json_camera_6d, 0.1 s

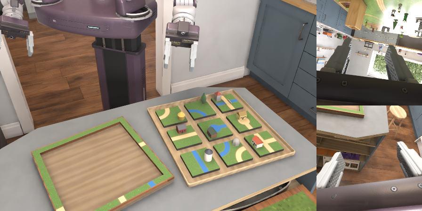R -509 -200 1041, 23 91 -36, -77 -6 -63, 94. L 59 -116 824, -11 92 -37, 99 12 0, 61. Base. Camera 688, 0 -79 -61
{"right": {"position": [-0.509, -0.200, 1.041], "rotation": [0.596, -0.420, -0.684, -0.771, -0.060, -0.634], "gripper": 0.094}, "left": {"position": [0.059, -0.116, 0.824], "rotation": [-0.040, 0.371, 0.928, 0.993, 0.119, -0.005], "gripper": 0.061}, "base": [0.000, 0.000, 0.000]}

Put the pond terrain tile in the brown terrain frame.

{"right": {"position": [-0.509, -0.200, 1.041], "rotation": [0.596, -0.420, -0.684, -0.771, -0.061, -0.634], "gripper": 0.094}, "left": {"position": [0.084, -0.091, 0.831], "rotation": [-0.057, 0.340, 0.939, 0.997, 0.067, 0.036], "gripper": 0.037}, "base": [0.000, 0.000, 0.000]}
